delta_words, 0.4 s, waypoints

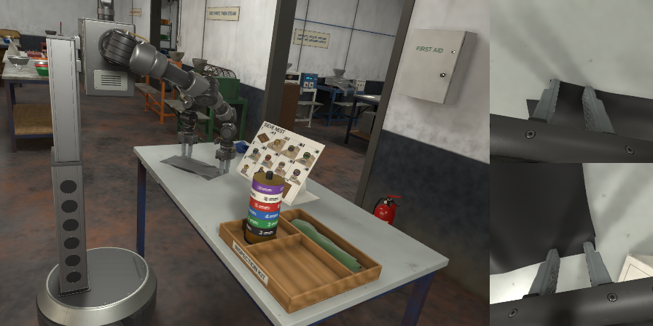R -29 640 1632, 0 100 0, 58 0 82, 33. L -250 640 1820, 0 100 0, 83 0 -55, 32. Base. Camera 654, 4 34 94, 99 -12 0

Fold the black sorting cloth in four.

R left 1 down 3 near 2 tipaway 0 close 7 L right 2 down 2 close 7 B500500500
